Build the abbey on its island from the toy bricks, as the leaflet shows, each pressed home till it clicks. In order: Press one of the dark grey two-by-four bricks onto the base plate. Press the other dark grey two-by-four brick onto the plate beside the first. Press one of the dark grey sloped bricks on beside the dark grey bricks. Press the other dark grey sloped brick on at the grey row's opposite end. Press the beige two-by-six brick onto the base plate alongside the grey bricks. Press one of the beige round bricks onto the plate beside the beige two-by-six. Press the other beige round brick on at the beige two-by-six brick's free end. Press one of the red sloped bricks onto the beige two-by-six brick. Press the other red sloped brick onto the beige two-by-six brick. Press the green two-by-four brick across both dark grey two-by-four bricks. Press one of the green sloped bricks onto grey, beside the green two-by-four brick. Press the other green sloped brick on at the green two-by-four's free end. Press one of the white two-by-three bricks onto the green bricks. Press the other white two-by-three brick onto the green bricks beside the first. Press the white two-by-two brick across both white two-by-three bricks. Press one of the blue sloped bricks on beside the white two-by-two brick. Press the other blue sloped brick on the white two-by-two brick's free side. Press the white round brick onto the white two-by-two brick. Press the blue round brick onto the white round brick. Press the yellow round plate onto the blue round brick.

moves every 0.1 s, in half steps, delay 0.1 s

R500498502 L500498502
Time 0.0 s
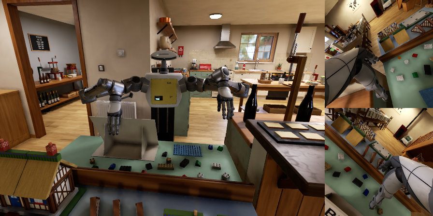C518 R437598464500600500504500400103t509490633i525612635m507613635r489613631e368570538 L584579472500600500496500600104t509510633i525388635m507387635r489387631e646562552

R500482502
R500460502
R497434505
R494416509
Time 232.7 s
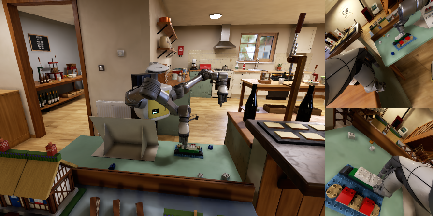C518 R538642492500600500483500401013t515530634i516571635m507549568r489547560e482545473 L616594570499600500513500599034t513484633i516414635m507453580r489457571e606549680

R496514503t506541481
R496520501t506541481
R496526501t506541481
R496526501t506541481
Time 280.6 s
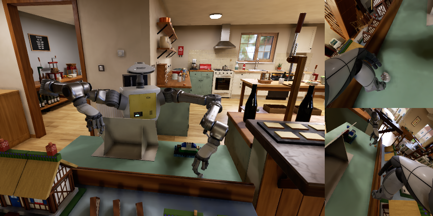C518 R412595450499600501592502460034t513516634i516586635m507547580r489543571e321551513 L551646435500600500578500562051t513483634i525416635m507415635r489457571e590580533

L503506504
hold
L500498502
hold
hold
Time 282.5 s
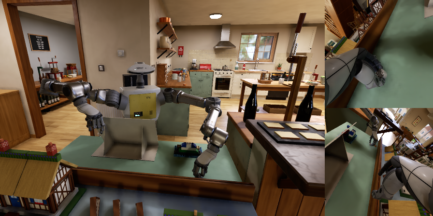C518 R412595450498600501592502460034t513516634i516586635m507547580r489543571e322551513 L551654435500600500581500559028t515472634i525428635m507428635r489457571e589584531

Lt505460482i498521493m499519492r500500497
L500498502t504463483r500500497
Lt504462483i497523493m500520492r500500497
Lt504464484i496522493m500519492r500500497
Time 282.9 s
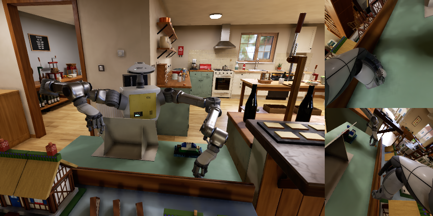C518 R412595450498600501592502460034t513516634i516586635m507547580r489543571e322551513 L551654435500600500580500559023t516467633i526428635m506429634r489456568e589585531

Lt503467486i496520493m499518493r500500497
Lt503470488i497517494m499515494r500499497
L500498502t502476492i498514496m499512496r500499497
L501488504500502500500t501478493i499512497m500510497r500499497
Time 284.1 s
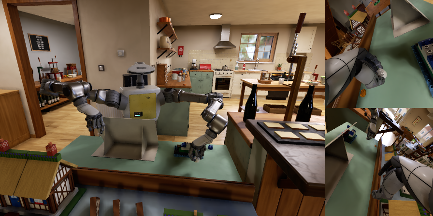C518 R412595450498600501592502460034t513516634i516586635m507547580r489543571e322551513 L549637455500600499598500522024t515469634i526429635m506429635r489453560e596577541

L485452615504568501500t501479493i498511496m500509496e514482530
L486462609504558501500t501478493m500510496e512476530
L488476597504544501500t501478493
L491498575504530501500t501476492i498512497m500510496
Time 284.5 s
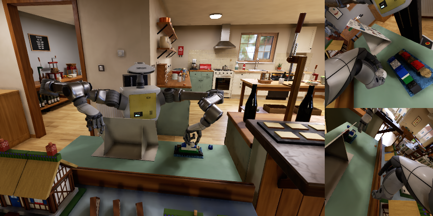C518 R412595450498600501592502460034t513516634i516586635m507547580r489543571e322551513 L546627478500600499597499475024t515469634i525429635m506430635r489453560e600572549

L495516552502516502500t501475491i498513496m500511495
L498526529t501475491
L501522512502502500500t501475491m500511496
Lt501475491
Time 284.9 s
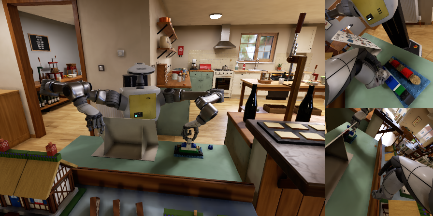C518 R412595450498600501592502460034t513516634i516586635m507547580r489543571e322551513 L544630489500600500592500461024t515469633i525429635m507429634r489453560e602573554

L498502502t501476492
Lt501476492
Lt501477492
L500500502t500478493i499512497m499511496
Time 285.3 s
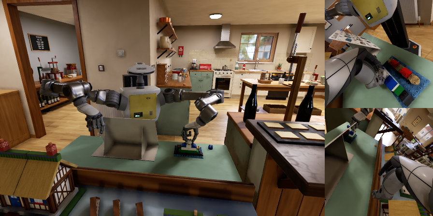C518 R412595450498600501592502460034t513516634i516586635m507547580r489543571e322551513 L544631490500600500592500461024t515469634i525429635m507429635r489453560e602574554

L496502503498502500500t500478493m499510496
L495506505t500478493
L497506505t500479493m500510496
L499506504t500480493
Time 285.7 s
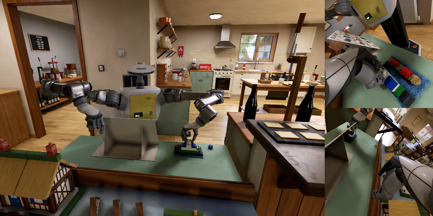C518 R412595450498600501592502460034t513516634i516586635m507547580r489543571e322551513 L544632490500600500592500460024t515469634i526429635m506429635r489453560e602574554

L496502503t500480494
L496502503t500480494i498511497m500509497
L499502504t500478493m500509497
L501502506t500477493i498511497
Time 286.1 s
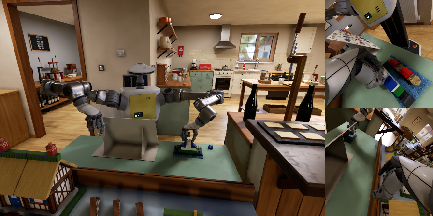C518 R412595450498600501592502460034t513516634i516586635m507547580r489543571e322551513 L543633490500600500592500460024t515470634i526429635m507430634r489453560e602575554

L505502505t500477493
L508502500t500478492
L505502497t500478493i498512496m500510496
L499502496t500479493
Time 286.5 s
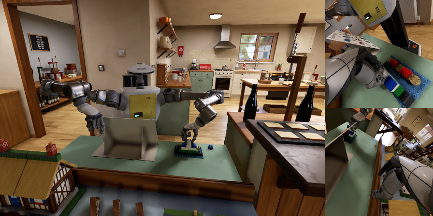C518 R412595450498600501592502460034t513516634i516586635m507547580r489543571e322551513 L544633490500600500592500460024t515469633i526429635m507429635r489453560e602575554

L496502499t500479493
L495502503t500478493
L497508505t500477492
L501514504t500475491i498512496
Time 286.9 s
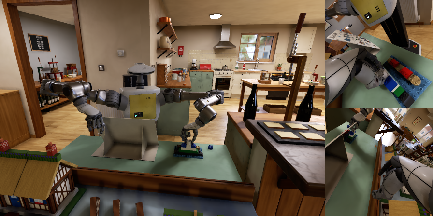C518 R412595450498600501592502460034t513516634i516586635m507547580r489543571e322551513 L543633490500600500592500460024t515470634i526430635m507430634r489453560e602575554

L503520504t501475491
L501522504t501473491i498513496m499511496
L501520504t501472490i498514496
Lt503470489m499513495
R502498502 Lt503470489i498514496
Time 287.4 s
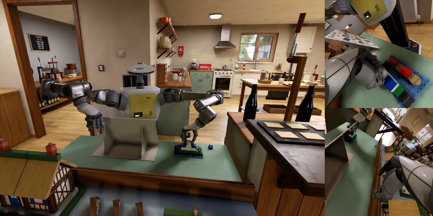C518 R412595450498600501592502460034t513516634i516586635m507547580r489543571e322551513 L543634490500600499592500460023t515469633i526430634m506430634r489453560e602576554

Lt503470489
L501516504t502477493i498511497m500510497
L501510504t501492498i499504499m500503499
L501504504t500501500i500499500m500499500
L501500504
L501496504i500499500
L501490504t500501500m500499500
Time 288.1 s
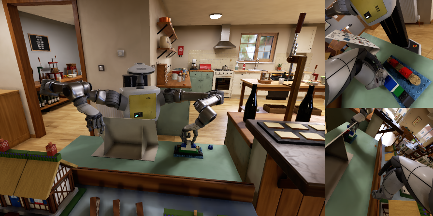C518 R412595450498600501592502460034t513516634i516586635m507547580r489543571e322552513 L543634490500600500592500460027t515471633i526428635m506429634r489453560e602576554

L501484504t500502500i500497500m500497500
L501468504500498500500t499507500i500493500m500492500r500501503
L507454505500494500500t498510500i500490500m501489501r500501505e502476512
L530454514500480500500i499491500m501491501r500501506e509466535
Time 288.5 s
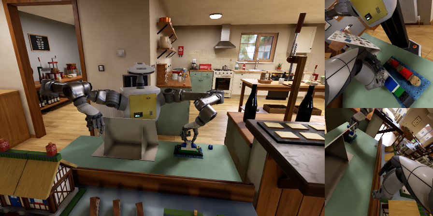C518 R412595450498600501592502460034t513516634i516586635m507547580r489543571e322552513 L544630490500600500592500460033t515474633i526425635m506425634r489453561e602574554

L557466529500464500500i499495501m501495501r500501506
L587494543500444502500t500502501r500501505
L607520551500426502500i500499500m500499500r500502504
L611542554500418500500m500499500
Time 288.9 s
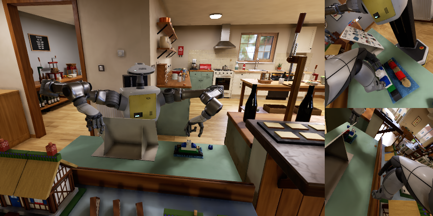C518 R412595450498600501592502460034t513516634i516586635m507547580r489543571e322552513 L554624495500600500599500485050t513482634i525416636m507416635r489455569e607568569

L607550553500416498500e504478634
L596556547500424498500r500500501
L584560540498438500500
L561562528498458500500
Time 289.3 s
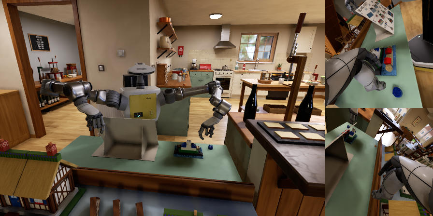C518 R412595450498600501592502460034t513516634i516586635m507547580r489543571e322552513 L577634505500600500590500543051t513483634i526415635m507415635r489457571e608565597

L539558518500476498500
L516546509500490498500
L503530505
L498512502
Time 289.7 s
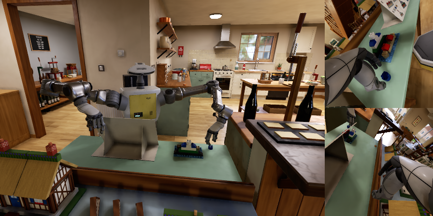C518 R412595450498600501592502460034t513516634i516586635m507547580r489543571e322552513 L587646510500600500579500562051t513483634i526415635m507415635r489456571e608566604

hold
hold
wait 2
L498500500
L498500498
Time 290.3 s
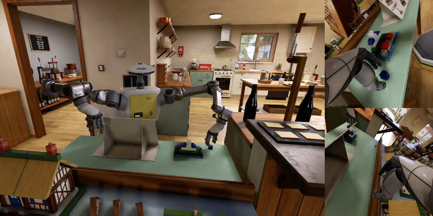C518 R412595450498600501592502460034t513516634i516586635m507547580r489543571e322552513 L587648510500600500579500562051t513483634i526415635m507415635r489456571e608566604

hold
hold
hold
L494506499500498500500t501496499i500503500m500503500
L491516498500496500500t501493499i500507500m500507500
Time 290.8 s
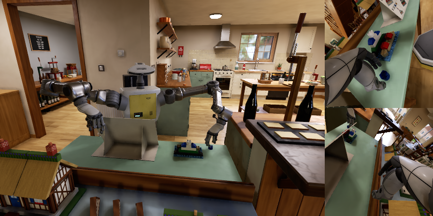C518 R412595450498600501592502460034t513516634i516586635m507547580r489543571e322552513 L587648509500600499579500562051t513483634i526415635m507416635r489456571e608567604

L493522497500496500500t502490500i500510500m500510500
L498524500t502490500i500511500m500511500
L498518502t501491500i500509500m500506500
L498510502t500492498i499504499m500505498r500500499
